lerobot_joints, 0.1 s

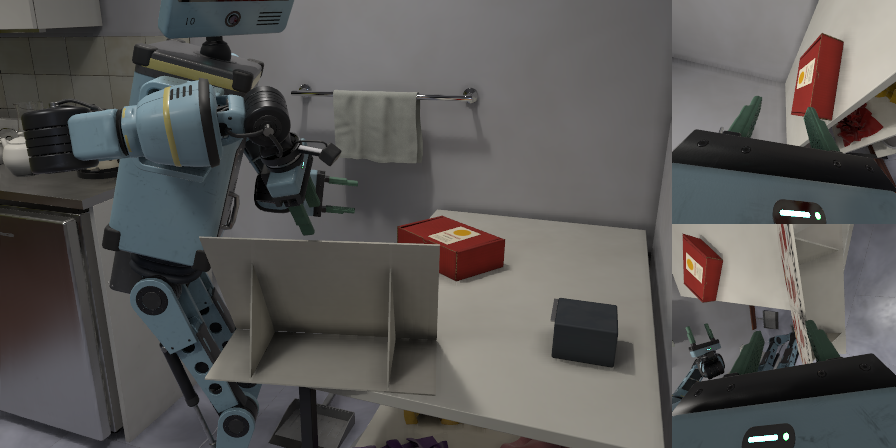R joints 92 119 -68 124 122 -75 17, 272 -471 308, 28 38 -88, -16 -89 -44, 59. L joints 43 21 -85 131 -54 -96 -17, 371 39 186, 99 -4 -13, -13 -4 -99, 60. Torso joints 479. Base. Camera 291 -1506 641, 2 95 -32, 100 -3 -3
{"right_j1.pos": 92.1, "right_j2.pos": 118.8, "right_j3.pos": -68.0, "right_j4.pos": 123.6, "right_j5.pos": 122.2, "right_j6.pos": -74.7, "right_j7.pos": 17.3, "right_grip.pos": 54, "left_j1.pos": 42.8, "left_j2.pos": 21.3, "left_j3.pos": -84.8, "left_j4.pos": 131.4, "left_j5.pos": -54.1, "left_j6.pos": -95.7, "left_j7.pos": -17.0, "left_grip.pos": 55, "t1.pos": 478.5, "forward.pos": 0.0, "left.pos": 0.0, "turn_left.pos": 0.0}

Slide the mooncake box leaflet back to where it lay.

{"right_j1.pos": 91.4, "right_j2.pos": 119.7, "right_j3.pos": -73.0, "right_j4.pos": 122.3, "right_j5.pos": 121.0, "right_j6.pos": -71.5, "right_j7.pos": 12.8, "right_grip.pos": 51, "left_j1.pos": 42.8, "left_j2.pos": 21.3, "left_j3.pos": -84.8, "left_j4.pos": 131.4, "left_j5.pos": -54.1, "left_j6.pos": -95.6, "left_j7.pos": -17.0, "left_grip.pos": 55, "t1.pos": 478.5, "forward.pos": 0.1, "left.pos": 0.0, "turn_left.pos": 0.0}
